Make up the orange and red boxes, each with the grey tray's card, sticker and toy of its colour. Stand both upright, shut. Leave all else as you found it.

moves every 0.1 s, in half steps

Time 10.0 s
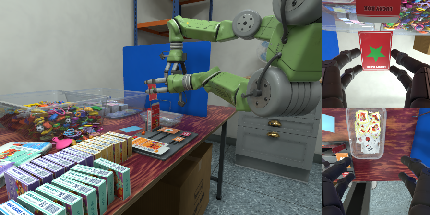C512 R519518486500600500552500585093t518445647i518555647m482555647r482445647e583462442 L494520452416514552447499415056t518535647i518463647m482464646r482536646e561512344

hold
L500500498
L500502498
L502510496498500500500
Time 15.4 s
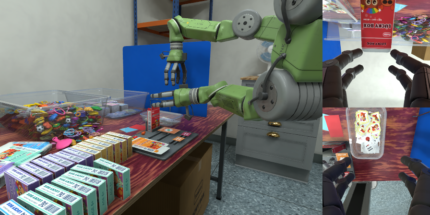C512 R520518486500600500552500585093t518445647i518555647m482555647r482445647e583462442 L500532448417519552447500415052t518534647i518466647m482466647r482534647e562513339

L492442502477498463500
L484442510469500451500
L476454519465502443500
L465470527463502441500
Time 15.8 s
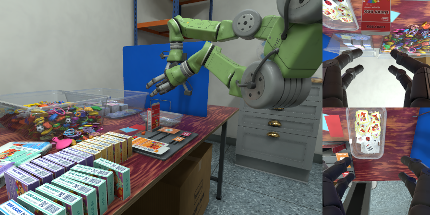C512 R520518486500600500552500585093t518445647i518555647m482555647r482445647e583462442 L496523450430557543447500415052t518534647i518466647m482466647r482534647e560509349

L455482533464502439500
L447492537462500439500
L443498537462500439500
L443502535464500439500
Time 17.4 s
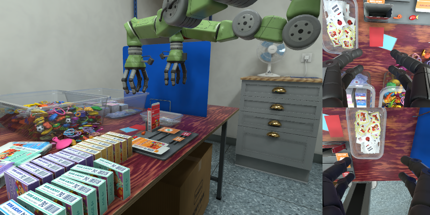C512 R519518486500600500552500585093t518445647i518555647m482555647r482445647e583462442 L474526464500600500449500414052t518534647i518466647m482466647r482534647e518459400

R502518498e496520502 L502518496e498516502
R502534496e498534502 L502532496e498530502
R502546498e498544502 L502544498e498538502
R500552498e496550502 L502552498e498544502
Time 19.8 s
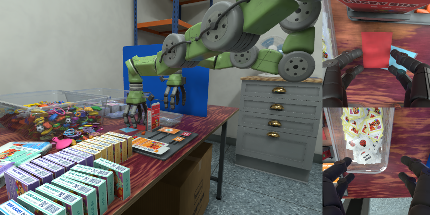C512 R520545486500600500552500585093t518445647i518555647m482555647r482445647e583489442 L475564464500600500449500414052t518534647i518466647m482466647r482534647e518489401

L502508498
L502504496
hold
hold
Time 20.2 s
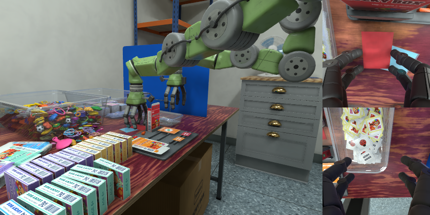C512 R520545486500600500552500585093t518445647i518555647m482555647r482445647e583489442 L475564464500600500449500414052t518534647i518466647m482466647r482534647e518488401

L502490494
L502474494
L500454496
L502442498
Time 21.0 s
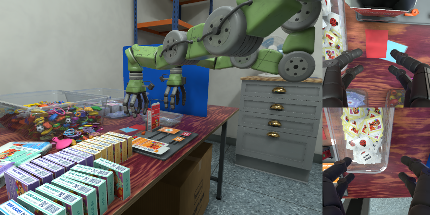C512 R520545486500600500552500585093t518445647i518555647m482555647r482445647e583489442 L475552464500600500449500414052t518534647i518466647m482466647r482534647e519487400

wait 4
L502498496
hold
hold
L502498496t500502500i500498500m500498500r500502500
Lt500511502i500488502m500489502r500512502
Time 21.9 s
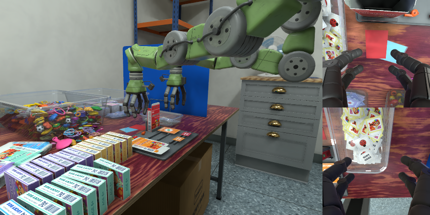C512 R520545486500600500552500585093t518445647i518555647m482555647r482445647e583489442 L475552463500600500449500414054t518535647i518465647m482465647r482535647e519487400

Lt500523503i500474503m500474503r500526503
Lt500534500i500466500m500466500r500534500
Li500471497m500471497r500529497
Lt500517497i500483497
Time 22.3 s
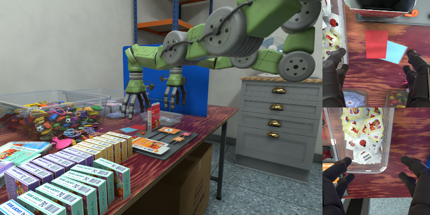C512 R520545486500600500552500585093t518445647i518555647m482555647r482445647e583489442 L475552463500600500449500414123t518569648i518430648m482430648r482570648e519487400

Lt500508498
hold
Lt500501500
Lt500498500i500501500m500501500r500499500
Lt500492500i500506500m500506500r500494500
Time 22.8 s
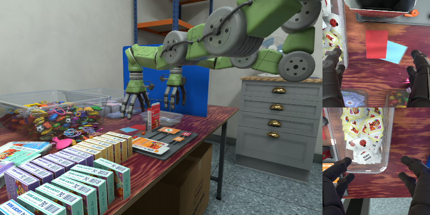C512 R520545486500600500552500585093t518445647i518555647m482555647r482445647e583489442 L475552463500600500449500414126t518574647i518426647m482427647r482574647e519487400

Lt500488500i500512500m500512500r500488500
Lt500489500i500511500m500512500r500488500
Lt500491500i500510500m500511500r500489500
Lt500494500i500510500m500511500r500489500
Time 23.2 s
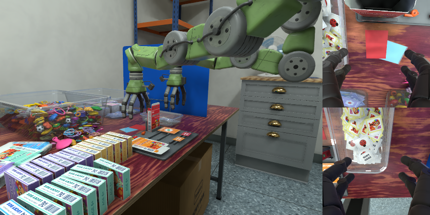C512 R520545486500600500552500585093t518445647i518555647m482555647r482445647e583489442 L475552463500600500449500414106t518561647i518439647m482440647r482560647e519487400

Lt500495500i500510500m500511500r500489500
Lt500495500i500510500m500511500r500489500
Lt500494499i500510499m500511496r500489497
Lt500493499i500511496m500512492r500489493
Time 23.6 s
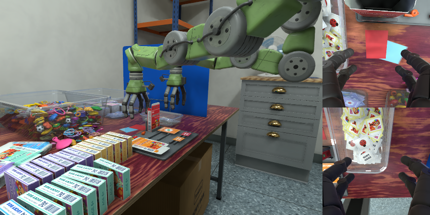C512 R520545486500600500552500585093t518445647i518555647m482555647r482445647e583489442 L475552463500600500449500414087t518553647i518451647m482454646r482547646e519487400

Lt500492499i500511491m500512487r500488487
Lt500491498i500512486m500505493r500495493
Lt500491494i500505493m500504493r500496493
Lt500491491i500504493m500502496r500497495
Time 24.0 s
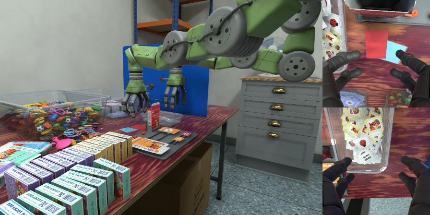C512 R520545486500600500552500585093t518445647i518555647m482555647r482445647e583489442 L475552463500600500449500414061t518542644i518466635m482465635r482536636e519487400

Lt500494492r500497496
Lt500496494
Lt500497495
Lt500497498i500501500m500502500r500499500
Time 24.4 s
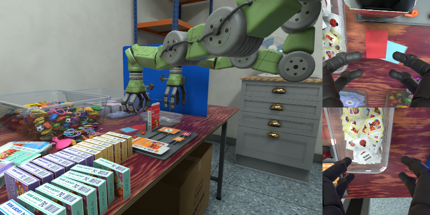C512 R520545486500600500552500585093t518445647i518555647m482555647r482445647e583489442 L475552463500600500449500414052t518535635i518467632m482467632r482533632e519487400

Lt500495501i500508498m500508498r500492498
Lt500500501i500500501m500500501r500501500
Lt500499499i500501500m500501500r500499500
Lt500501497i500496501m500496501r500504501
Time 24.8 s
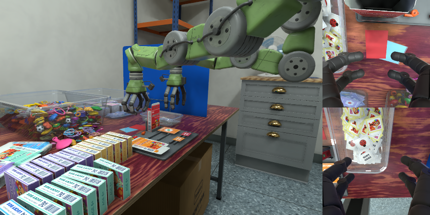C512 R520545486500600500552500585093t518445647i518555647m482555647r482445647e583489442 L475552463500600500449500414047t518533635i518470632m482470632r482531632e519487400

hold
Li500497501m500497501
L502504496t500503503i500495505m500495505r500505505
L500516496
L500532496500500502500t500502503
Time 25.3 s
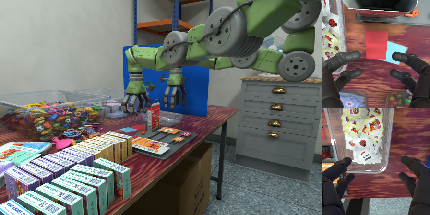C512 R520545486500600500552500585093t518445647i518555647m482555647r482445647e583489442 L475553463500600500449500414055t518535635i518464636m482464636r482536636e519487400

L498546496
L500548498
L498540498498500500500
L500528498t500501501
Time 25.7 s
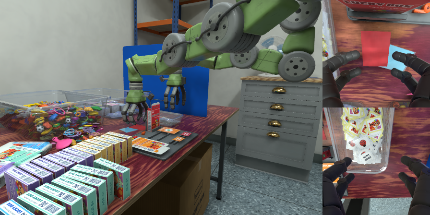C512 R520545486500600500552500585093t518445647i518555647m482555647r482445647e583489442 L474563463500600499449499414056t518535636i518463637m482463637r482537637e518487401

L502516496500500502500
L502508496t500501501
L502502496e500510498
Le500506498
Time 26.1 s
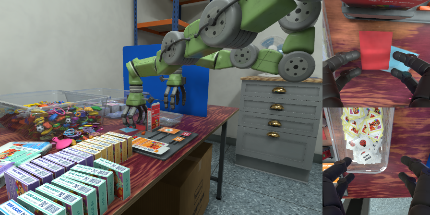C512 R520545486500600500552500585093t518445647i518555647m482555647r482445647e583489442 L474566463499600499449498414057t518537637i518463637m482463637r482537637e518488402

hold
hold
hold
L502500496t500498498i500502498m500502498r500498498
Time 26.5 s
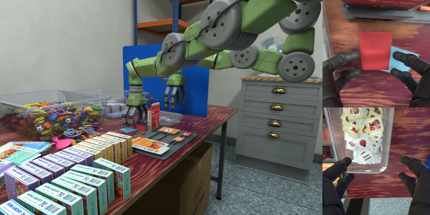C512 R520545486500600500552500585093t518445647i518555647m482555647r482445647e583489442 L474566463499600499449498414057t518537637i518463637m482463637r482537637e518488401

L502502496t500496499i500506499m500506499r500494499
L502504496t500499498i500502498m500502498r500498498
L502504498t500496499i500506499m500506499r500494499
Lt500492498i500512497m500512497r500488497
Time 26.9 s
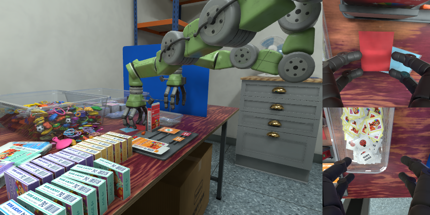C512 R520545486500600500552500585093t518445647i518555647m482555647r482445647e583489442 L474567464499600498449498414048t518533635i518468635m482468635r482532635e518487402

L504500496t500501499i500498499m500498499r500502499
Lt500504500r500505500
Li500492501m500492501
hold
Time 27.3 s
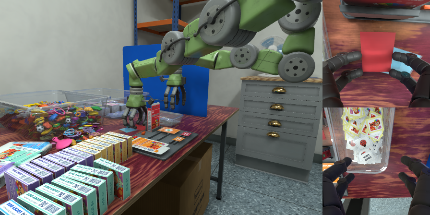C512 R520545486500600500552500585093t518445647i518555647m482555647r482445647e583489442 L474567464499600499449498414052t518535635i518466634m482466634r482534634e518487402

hold
Li500499500
Li500499500
hold
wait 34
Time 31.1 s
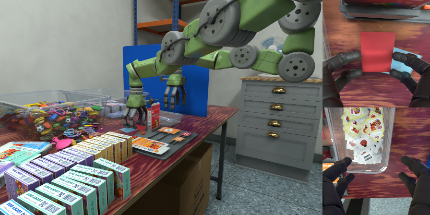C512 R520545486500600500552500585093t518445647i518555647m482555647r482445647e583489442 L474567464499600499449498414054t518535635i518465635m482466635r482534634e518487402

hold
hold
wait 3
L500500494
hold
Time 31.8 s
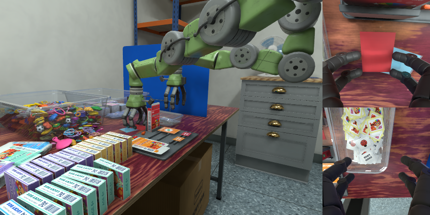C512 R520545486500600500552500585093t518445647i518555647m482555647r482445647e583489442 L474568464499600499449498414054t518535635i518465635m482466635r482534634e518487402

hold
L502500494
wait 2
Lm500499500
L502502494t500495496i500505496m500505496r500496496
hold
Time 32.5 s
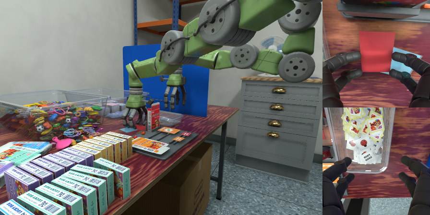C512 R520545486500600500552500585093t518445647i518555647m482555647r482445647e583489442 L474568463499600499449498414049t518532633i518467633m482467633r482532633e517486402

L502502494i500505497r500496497
Lm500503499r500497499
L504498496
Lt500499501i500501500m500499500r500499500
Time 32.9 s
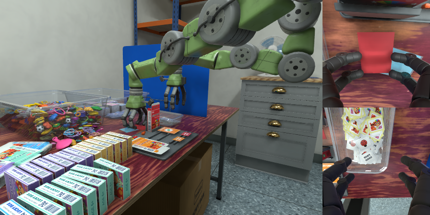C512 R520545486500600500552500585093t518445647i518555647m482555647r482445647e583489442 L474568463499600499449498414048t518532632i518468631m482469632r482532631e517487402

Li500505498m500504498r500495498
L502498496t500497500i500507498m500506498r500493498
Li500507497r500493497
hold
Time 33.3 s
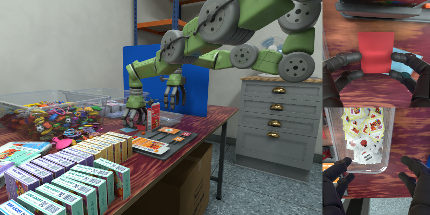C512 R520546486500600500552500585093t518445647i518555647m482555647r482445647e583489442 L474568463499600499449498414048t518532632i518468631m482469631r482532631e517486402

hold
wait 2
L504498494
hold
hold
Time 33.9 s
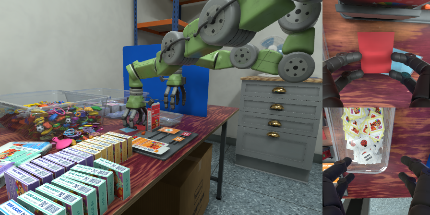C512 R520545486500600500552500585093t518445647i518555647m482555647r482445647e583489442 L474568463499600498449498414048t518532632i518468631m482469631r482532631e518487402

hold
L502494494
L502490494
L502484496
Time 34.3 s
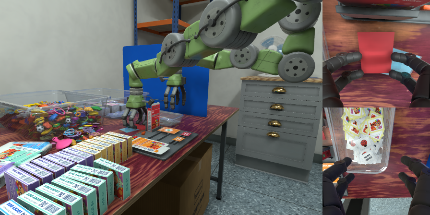C512 R520546486500600500552500585093t518445647i518555647m482555647r482445647e583489442 L474568463499600499449498414048t518532632i518468631m482469631r482532631e518488401

L502480496
L502476496
L502472496
L502464496
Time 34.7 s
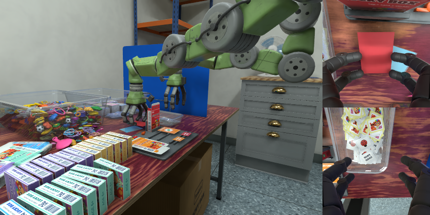C512 R520545486500600500552500585093t518445647i518555647m482555647r482445647e583489442 L474563463499600499449498414048t518532632i518468631m482469631r482532631e518489401

L502458496
L502458496
L502462496
L502478496
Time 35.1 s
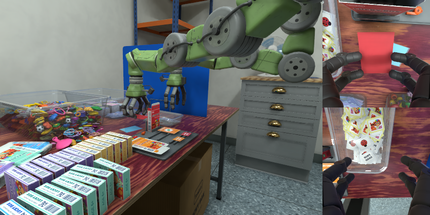C512 R520545486500600500552500585093t518445647i518555647m482555647r482445647e583489442 L474555463499600499449498414048t518532632i518468631m482469631r482532631e519488400

hold
hold
hold
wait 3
L500498498
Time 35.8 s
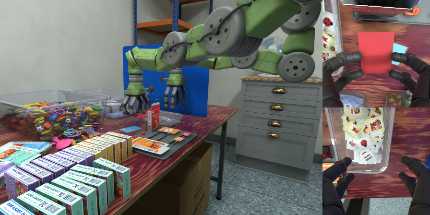C512 R520545486500600500552500585093t518445647i518555647m482555647r482445647e583489442 L474554463499600499449498414048t518532632i518468631m482469631r482532631e519488400

hold
hold
hold
R500494498 L502494496
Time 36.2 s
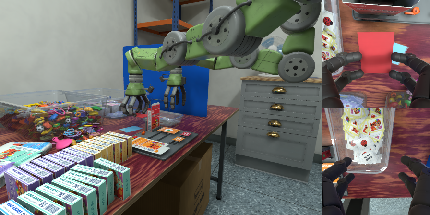C512 R520545486500600500552500585093t518445647i518555647m482555647r482445647e583489442 L474554463499600499449498414048t518532632i518468631m482469631r482532631e519487400

R500484498e496484502 L502484496e498488500
R502468498e498468502 L502470496e498472500
R502454498e498458502 L502454496e498456500
R502446496e496456502 L504444496e498450500
